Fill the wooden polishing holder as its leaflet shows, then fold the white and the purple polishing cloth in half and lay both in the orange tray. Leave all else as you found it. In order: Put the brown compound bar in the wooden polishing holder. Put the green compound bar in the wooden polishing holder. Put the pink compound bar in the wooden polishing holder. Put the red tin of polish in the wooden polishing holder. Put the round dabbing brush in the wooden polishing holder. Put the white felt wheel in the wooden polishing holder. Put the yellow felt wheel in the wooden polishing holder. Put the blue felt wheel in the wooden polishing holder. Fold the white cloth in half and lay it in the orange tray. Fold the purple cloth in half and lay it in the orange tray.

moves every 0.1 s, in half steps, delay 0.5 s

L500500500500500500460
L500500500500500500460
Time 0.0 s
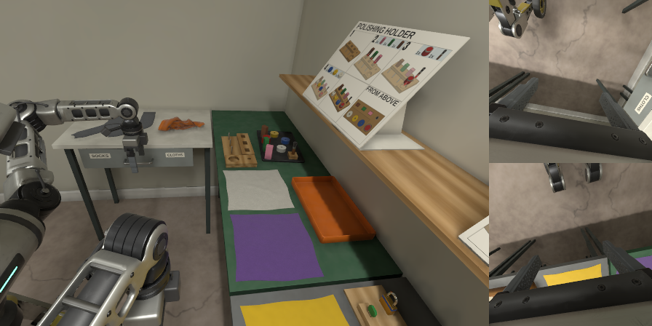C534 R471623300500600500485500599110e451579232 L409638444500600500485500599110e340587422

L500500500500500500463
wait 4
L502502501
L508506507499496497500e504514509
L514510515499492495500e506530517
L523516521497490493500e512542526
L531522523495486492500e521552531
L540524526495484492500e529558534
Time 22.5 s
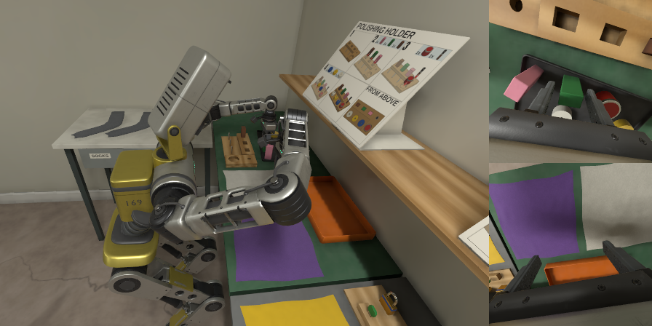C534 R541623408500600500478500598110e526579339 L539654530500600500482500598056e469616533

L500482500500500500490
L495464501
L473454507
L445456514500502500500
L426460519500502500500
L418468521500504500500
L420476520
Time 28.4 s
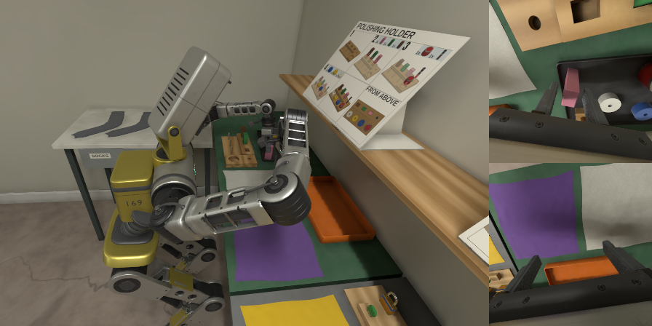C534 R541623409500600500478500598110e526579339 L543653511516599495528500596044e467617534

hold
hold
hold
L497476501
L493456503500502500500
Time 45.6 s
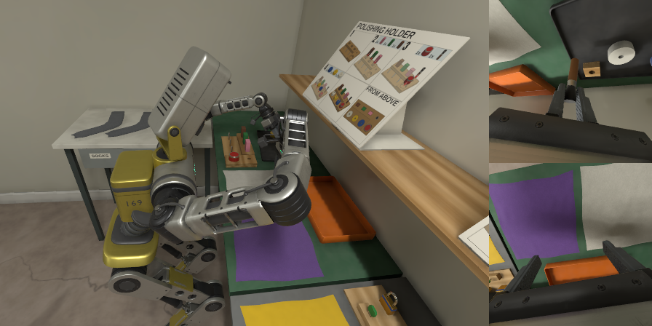C534 R541623408500600500478500598110e526579339 L553637510555579473546499589019e456618537

L457526486
L481528493
L494524499
L500514500
L500506500
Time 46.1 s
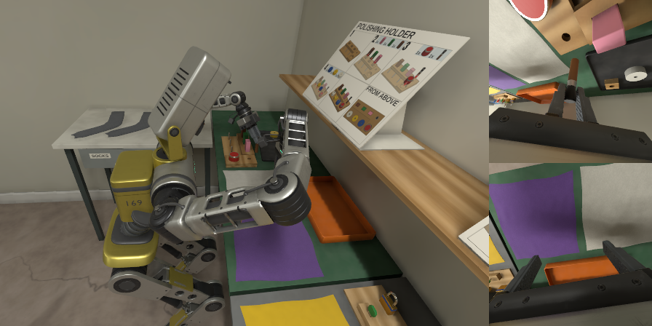C534 R541623408500600500478500598110e526579339 L525636500551579466558498582019e432617539

hold
hold
L502504501
L502510501500502500500
L502514501
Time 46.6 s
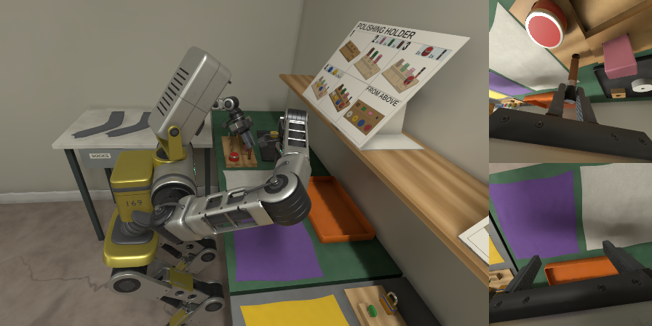C534 R541623409500600500478500598110e526579339 L520642498550579464559499581019e425616537

L500514500
L500520500
L500524500
L500516500
hold
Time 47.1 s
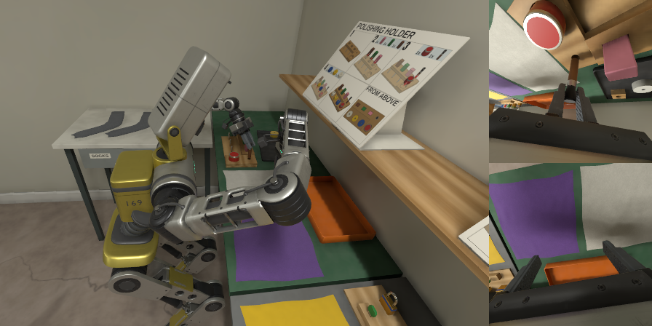C534 R541623408500600500478500598110e526579339 L520643498550579464559499580019e425616537

hold
L499502502500500500511
hold
hold
hold
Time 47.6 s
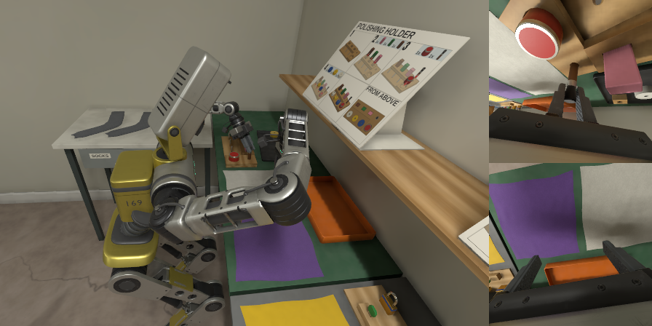C534 R541623408500600500478500598110e526579339 L520648498550579464560499580019e424616537

L501486498
L500466500
L507452504500496500500
L514450511501490503503
L527468521500482507508
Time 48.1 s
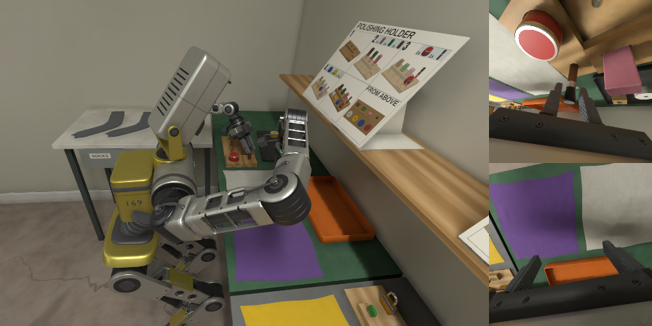C534 R541623408500600500478500598110e526579339 L520648499550579464560499580030e423616537

L540496531501472510500
L547516538502466513505
L550524541502464513500
Re500500500 L550524541502464513506e548502501
L548524540502464513500
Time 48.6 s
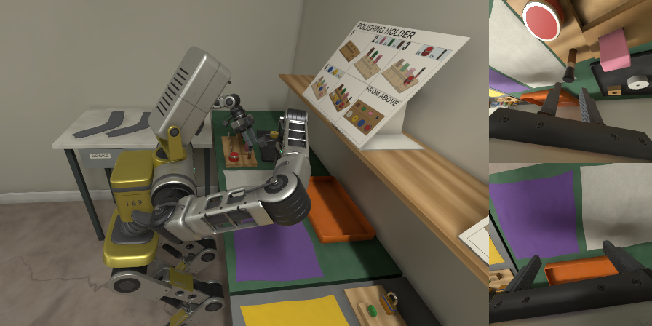C534 R541623408500600500478500598110e526579339 L522638500551579467555499583038e427616538

L548520540503466511505
L548524540502466513500
L546524539502464513505
L546522539503464511500
L546520539503464511506
